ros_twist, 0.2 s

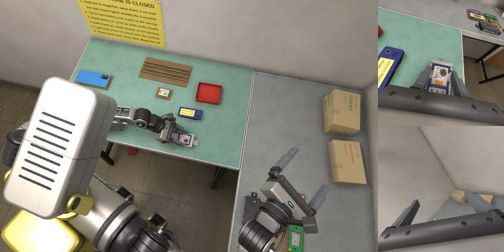R 419 -438 451, 98 -16 -7, -17 -92 -35, 110. L 439 -46 33, 30 -73 -62, -93 -38 0, 49. Base. Camera 140 -277 1038, 33 22 -92, 58 -82 1

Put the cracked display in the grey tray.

right_twist: {linear: {x: 0.000, y: 0.000, z: 0.000}, angular: {x: 0.00, y: 0.00, z: 0.00}}
right_gripper: {position: 0.110}
left_twist: {linear: {x: 0.000, y: 0.000, z: -0.006}, angular: {x: 0.00, y: 0.00, z: 0.00}}
left_gripper: {position: 0.049}
cmd_vel: {linear: {x: 0.000, y: 0.000}, angular: {z: 0.00}}
